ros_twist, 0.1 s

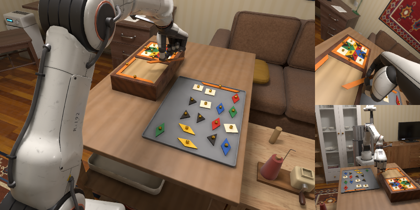R 791 -161 129, -1 0 -100, 92 -39 -1, 0, tips 24 52 155, 26 79 157, 9 62 101, -14 58 89, -30 56 81. Base. Camera -87 -218 578, 77 8 -63, 13 -99 3

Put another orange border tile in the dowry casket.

twist: {linear: {x: 0.066, y: 0.089, z: 0.000}, angular: {x: -0.04, y: -0.01, z: -0.65}}
gripper: {position: 0.000}
thumb: {thumb_x: 0.000, thumb_y: 0.000, thumb_z: 0.000}
index: {index_x: 0.000, index_y: 0.000, index_z: 0.000}
middle: {middle_x: 0.000, middle_y: 0.000, middle_z: 0.000}
ring: {ring_x: 0.000, ring_y: 0.000, ring_z: 0.000}
little: {little_x: 0.000, little_y: 0.000, little_z: 0.000}
cmd_vel: {linear: {x: 0.000, y: 0.000}, angular: {z: 0.00}}
